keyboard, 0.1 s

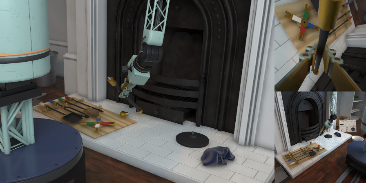R -58 530 1670, -38 74 55, -9 -62 78, 16. Base. Camera 794, 1 30 95, 100 -3 0

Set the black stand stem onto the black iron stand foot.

> d13 r4 s9 k1 e5 j2 x16
